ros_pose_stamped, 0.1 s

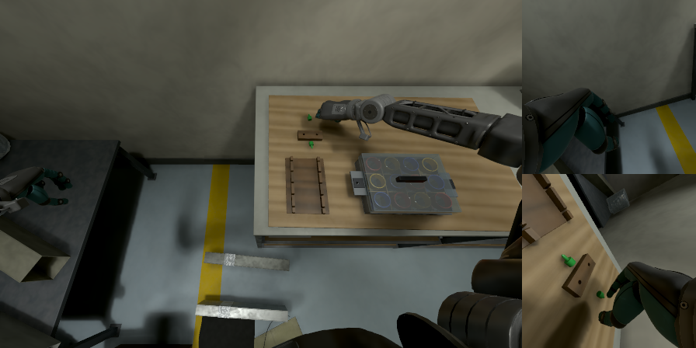R 616 -433 80, 46 -28 -84, 52 85 0, 17, tips 15 24 124, 15 69 125, 6 43 74, -10 40 66. L 546 420 200, 0 0 -100, -100 1 0, 27, tips 15 -26 124, 23 -68 125, 6 -68 125, -10 -40 66. Base. Camera 216 -20 698, 38 -14 -91, -34 -94 0
right_pose: {position: {x: 0.6155, y: -0.4326, z: 0.0799}, orientation: {x: 0.260, y: 0.924, z: -0.076, w: 0.269}}
right_gripper: {position: 0.0170}
right_thumb: {thumb_x: 0.0150, thumb_y: 0.0243, thumb_z: 0.1244}
right_index: {index_x: 0.0153, index_y: 0.0692, index_z: 0.1252}
right_middle: {middle_x: 0.0064, middle_y: 0.0434, middle_z: 0.0743}
right_ring: {ring_x: -0.0100, ring_y: 0.0403, ring_z: 0.0657}
left_pose: {position: {x: 0.5464, y: 0.4198, z: 0.2000}, orientation: {x: 0.704, y: -0.710, z: -0.001, w: 0.001}}
left_gripper: {position: 0.0272}
left_thumb: {thumb_x: 0.0147, thumb_y: -0.0257, thumb_z: 0.1242}
left_index: {index_x: 0.0234, index_y: -0.0677, index_z: 0.1250}
left_middle: {middle_x: 0.0062, middle_y: -0.0681, middle_z: 0.1251}
left_ring: {ring_x: -0.0101, ring_y: -0.0401, ring_z: 0.0659}
base: {forward: 0.0000, left: 0.0000, turn_left: 0.000}

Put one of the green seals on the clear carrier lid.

right_pose: {position: {x: 0.6523, y: -0.4170, z: 0.0716}, orientation: {x: 0.184, y: 0.932, z: -0.057, w: 0.307}}
right_gripper: {position: 0.0171}
right_thumb: {thumb_x: 0.0148, thumb_y: 0.0239, thumb_z: 0.1248}
right_index: {index_x: 0.0144, index_y: 0.0688, index_z: 0.1255}
right_middle: {middle_x: 0.0063, middle_y: 0.0433, middle_z: 0.0744}
right_ring: {ring_x: -0.0098, ring_y: 0.0406, ring_z: 0.0652}
left_pose: {position: {x: 0.5464, y: 0.4198, z: 0.2003}, orientation: {x: 0.704, y: -0.710, z: -0.001, w: 0.001}}
left_gripper: {position: 0.0275}
left_thumb: {thumb_x: 0.0148, thumb_y: -0.0254, thumb_z: 0.1243}
left_ring: {ring_x: -0.0102, ring_y: -0.0401, ring_z: 0.0660}
base: {forward: -0.0001, left: -0.0002, turn_left: 0.000}
